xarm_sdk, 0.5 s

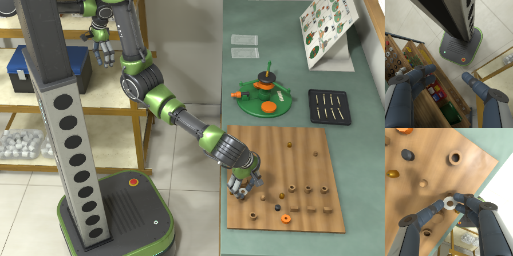R 297 -585 901, 0 0 -100, -100 -7 0, 18, tips 0 -17 145, 12 17 146, -12 19 146. L 116 188 961, -9 -39 -92, -24 90 -36, 49, tips 0 34 146, 12 -32 146, -12 -33 147. Base. Camera -291 -1390 2118, 33 64 -69, 89 -46 -1
right.set_servo_cartesian([296.5, -584.7, 901.1, -179.9, -0.1, -85.8])
right.set_gripper_position(123)
right.move_thumb(0.0, -17.5, 144.7)
right.move_index(11.5, 16.8, 146.0)
right.move_middle(-11.5, 19.1, 146.4)
left.set_servo_cartesian([115.7, 188.2, 961.4, -158.6, -10.3, -168.9])
left.set_gripper_position(332)
left.move_thumb(0.0, 33.7, 145.6)
left.move_index(11.5, -32.4, 146.2)
left.move_middle(-11.5, -32.9, 146.7)
base.move(0.0, 0.0, 0.0)

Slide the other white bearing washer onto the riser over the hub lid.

right.set_servo_cartesian([328.2, -548.9, 1000.5, -180.2, 0.2, -78.2])
right.set_gripper_position(24)
right.move_thumb(0.0, -11.2, 142.5)
right.move_index(11.5, 10.8, 144.0)
right.move_middle(-11.5, 12.1, 144.4)
left.set_servo_cartesian([115.8, 188.4, 961.4, -158.5, -10.4, -168.9])
left.set_gripper_position(336)
left.move_thumb(0.0, 34.0, 145.6)
left.move_index(11.5, -32.7, 146.2)
left.move_middle(-11.5, -33.5, 146.7)
base.move(0.0, -0.2, 0.0)
